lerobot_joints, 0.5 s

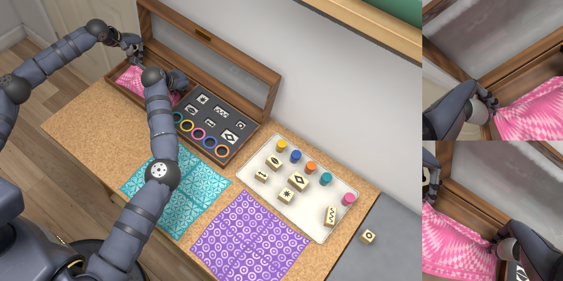R joints 98 -3 -94 44 -109 66 -121, 729 54 32, 1 11 -99, 100 -9 0, 0, tips 15 43 125, 16 59 126, 7 45 62, -11 43 56, -22 42 51. L joints 94 28 -85 44 87 -60 14, 770 248 32, -2 -13 -99, -100 9 0, 0, tips 12 -45 121, 25 -46 124, 6 -56 123, -10 -43 56, -22 -42 51. Torso joints 461. Base. Camera 123 -504 1081, 43 27 -86, 57 -82 2
{"right_j1.pos": 98.0, "right_j2.pos": -3.4, "right_j3.pos": -93.7, "right_j4.pos": 43.5, "right_j5.pos": -108.7, "right_j6.pos": 66.3, "right_j7.pos": -120.7, "right_grip.pos": 0, "right_thumb_x.pos": 15.4, "right_thumb_y.pos": 43.4, "right_thumb_z.pos": 125.3, "right_index_x.pos": 15.5, "right_index_y.pos": 59.3, "right_index_z.pos": 125.9, "right_middle_x.pos": 6.8, "right_middle_y.pos": 45.3, "right_middle_z.pos": 62.4, "right_ring_x.pos": -10.5, "right_ring_y.pos": 43.2, "right_ring_z.pos": 55.7, "right_little_x.pos": -22.0, "right_little_y.pos": 41.7, "right_little_z.pos": 51.0, "left_j1.pos": 94.1, "left_j2.pos": 28.3, "left_j3.pos": -84.9, "left_j4.pos": 44.5, "left_j5.pos": 86.8, "left_j6.pos": -60.1, "left_j7.pos": 13.7, "left_grip.pos": 0, "left_thumb_x.pos": 12.0, "left_thumb_y.pos": -45.1, "left_thumb_z.pos": 121.4, "left_index_x.pos": 24.8, "left_index_y.pos": -46.4, "left_index_z.pos": 124.4, "left_middle_x.pos": 5.8, "left_middle_y.pos": -56.4, "left_middle_z.pos": 122.7, "left_ring_x.pos": -10.3, "left_ring_y.pos": -43.5, "left_ring_z.pos": 55.6, "left_little_x.pos": -22.0, "left_little_y.pos": -42.2, "left_little_z.pos": 50.5, "t1.pos": 461.0, "forward.pos": 0.0, "left.pos": 0.0, "turn_left.pos": 0.0}

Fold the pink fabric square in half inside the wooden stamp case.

{"right_j1.pos": 97.5, "right_j2.pos": -5.0, "right_j3.pos": -93.7, "right_j4.pos": 40.1, "right_j5.pos": -108.4, "right_j6.pos": 65.9, "right_j7.pos": -122.9, "right_grip.pos": 0, "right_thumb_x.pos": 16.6, "right_thumb_y.pos": 60.3, "right_thumb_z.pos": 119.3, "right_index_x.pos": 18.4, "right_index_y.pos": 43.0, "right_index_z.pos": 120.2, "right_middle_x.pos": 6.8, "right_middle_y.pos": 45.2, "right_middle_z.pos": 62.3, "right_ring_x.pos": -10.3, "right_ring_y.pos": 42.9, "right_ring_z.pos": 55.7, "right_little_x.pos": -21.3, "right_little_y.pos": 40.9, "right_little_z.pos": 51.3, "left_j1.pos": 93.6, "left_j2.pos": 26.9, "left_j3.pos": -84.6, "left_j4.pos": 41.8, "left_j5.pos": 87.0, "left_j6.pos": -59.5, "left_j7.pos": 12.2, "left_grip.pos": 0, "left_thumb_x.pos": 17.0, "left_thumb_y.pos": -54.7, "left_thumb_z.pos": 117.1, "left_index_x.pos": 20.5, "left_index_y.pos": -38.9, "left_index_z.pos": 120.7, "left_middle_x.pos": 5.7, "left_middle_y.pos": -53.7, "left_middle_z.pos": 121.4, "left_ring_x.pos": -10.4, "left_ring_y.pos": -43.5, "left_ring_z.pos": 55.5, "left_little_x.pos": -22.3, "left_little_y.pos": -42.1, "left_little_z.pos": 50.9, "t1.pos": 460.9, "forward.pos": 0.0, "left.pos": 0.0, "turn_left.pos": 0.0}
